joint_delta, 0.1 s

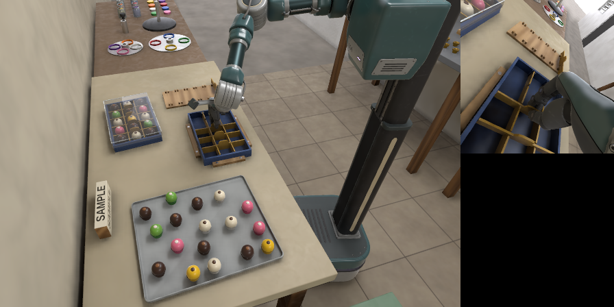R joints 86 3 -116 79 -107 102 -25, 528 -2 891, 1 -8 -100, 24 -97 8, 1, tips 15 37 125, 25 52 126, 7 53 126, -10 42 56, -22 42 51. Torso joints 755. Base. Camera 507 874 1559, -3 -73 -68, -100 3 0

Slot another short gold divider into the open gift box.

R505503502506503503500504t500498499i500504500m500502500r500500500l501499501 B500500500
